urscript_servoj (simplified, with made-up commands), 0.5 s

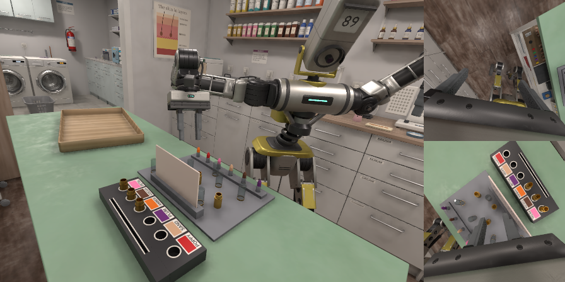R joints 86 108 -67 116 -78 86 -8, 322 -464 184, 35 10 -93, 30 -95 1, 36. L joints -17 136 46 110 138 -92 46, 337 222 305, 0 0 -100, 0 -100 0, 110. Torso joints 326. Base. Camera 884 -457 398, -92 9 -37, 6 99 9
right: servoj([1.4963, 1.8883, -1.1627, 2.0268, -1.3599, 1.4931, -0.1331])
right: rq_move(171)
left: servoj([-0.2890, 2.3729, 0.7960, 1.9120, 2.4071, -1.6011, 0.8010])
left: rq_move(0)
set_torso([0.326])
set_base([0.000, 0.000, 0.0000])

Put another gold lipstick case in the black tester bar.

right: servoj([1.4401, 2.0423, -1.4383, 2.2747, -1.5054, 1.1944, -0.0359])
left: servoj([-0.2896, 2.3715, 0.7951, 1.9145, 2.4055, -1.5986, 0.8017])
set_base([0.000, 0.000, 0.0002])
